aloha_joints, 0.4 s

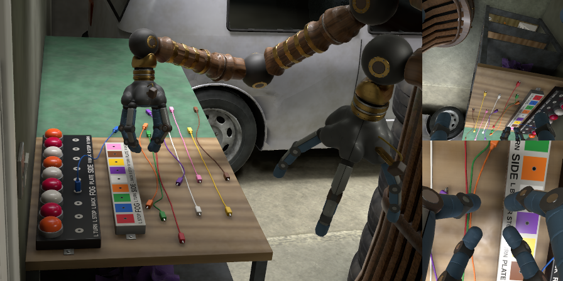R joints 59 47 -70 98 69 -101 69, 665 -268 111, -1 39 -92, 76 -59 -26, 48, tips 0 -34 179, 34 0 179, 0 33 179, -34 0 179. L joints 99 97 -84 143 -75 78 102, 394 367 322, 5 -20 -98, 53 83 -15, 195, tips 0 110 179, 110 0 179, 0 -110 179, -110 0 179. Torso joints 453. Base. Camera 892 1336 885, -23 -88 -42, -97 21 10
[1.721, 1.694, -1.469, 2.499, -1.303, 1.353, 1.782, 1.00, 0.000, 0.110, 0.179, 0.110, 0.000, 0.179, 0.000, -0.110, 0.179, -0.110, 0.000, 0.179, 1.023, 0.823, -1.218, 1.713, 1.200, -1.755, 1.211, 0.24, 0.000, -0.034, 0.179, 0.034, 0.000, 0.179, 0.000, 0.033, 0.179, -0.034, 0.000, 0.179, 0.453, 0.000, 0.000, 0.000]

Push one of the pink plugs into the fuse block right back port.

[1.718, 1.696, -1.468, 2.497, -1.302, 1.354, 1.783, 1.00, 0.000, 0.110, 0.179, 0.110, 0.000, 0.179, 0.000, -0.110, 0.179, -0.110, 0.000, 0.179, 1.332, 0.664, -1.268, 1.846, 1.275, -1.841, 1.106, 0.24, 0.000, -0.034, 0.179, 0.034, 0.000, 0.179, 0.000, 0.033, 0.179, -0.034, 0.000, 0.179, 0.452, 0.000, 0.000, 0.000]
